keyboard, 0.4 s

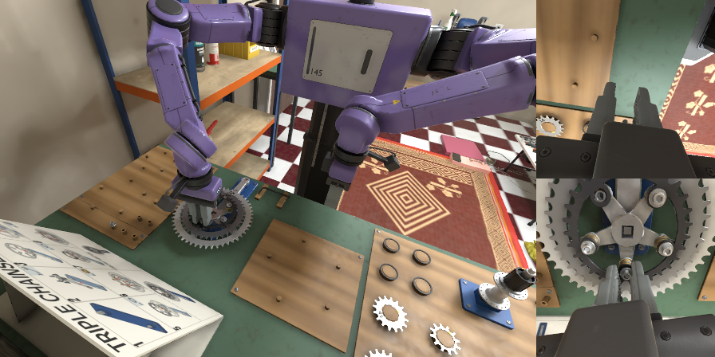R -123 477 392, 0 100 0, 97 0 -23, 15. L 192 419 425, 0 100 0, 42 0 91, 24. Base. Camera 546, 5 65 75, 100 -8 0

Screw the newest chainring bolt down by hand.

R> q14 x12
